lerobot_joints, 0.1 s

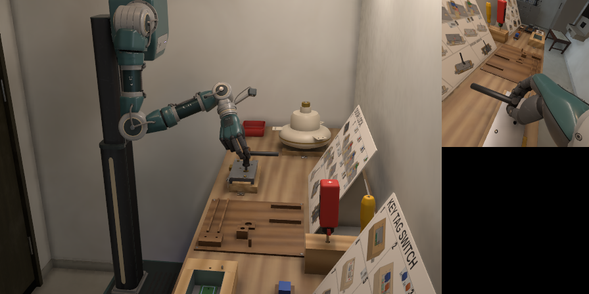R joints -4 10 -14 116 -33 -98 105, 442 -236 103, 39 0 -92, -1 -100 0, 13, tips 16 33 124, 24 60 125, 6 61 125, -10 43 56, -22 41 51. Torso joints 890. Base. Camera 606 -1760 693, -15 93 -35, 99 15 -2
{"j1.pos": -3.8, "j2.pos": 10.2, "j3.pos": -13.7, "j4.pos": 116.0, "j5.pos": -33.1, "j6.pos": -98.0, "j7.pos": 105.2, "grip.pos": 13, "thumb_x.pos": 15.6, "thumb_y.pos": 32.8, "thumb_z.pos": 124.0, "index_x.pos": 23.7, "index_y.pos": 59.8, "index_z.pos": 124.9, "middle_x.pos": 6.2, "middle_y.pos": 61.1, "middle_z.pos": 124.7, "ring_x.pos": -9.9, "ring_y.pos": 43.3, "ring_z.pos": 55.8, "little_x.pos": -21.8, "little_y.pos": 41.5, "little_z.pos": 50.9, "t1.pos": 890.3, "forward.pos": 0.0, "left.pos": 0.0, "turn_left.pos": 0.0}

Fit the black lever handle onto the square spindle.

{"j1.pos": -6.5, "j2.pos": 12.1, "j3.pos": -15.3, "j4.pos": 115.6, "j5.pos": -33.7, "j6.pos": -93.6, "j7.pos": 111.3, "grip.pos": 0, "thumb_x.pos": 17.5, "thumb_y.pos": 52.5, "thumb_z.pos": 116.3, "index_x.pos": 21.9, "index_y.pos": 50.3, "index_z.pos": 121.3, "middle_x.pos": 6.2, "middle_y.pos": 51.3, "middle_z.pos": 120.2, "ring_x.pos": -10.0, "ring_y.pos": 43.6, "ring_z.pos": 55.6, "little_x.pos": -21.2, "little_y.pos": 40.8, "little_z.pos": 51.5, "t1.pos": 890.3, "forward.pos": 0.0, "left.pos": -0.1, "turn_left.pos": 0.0}
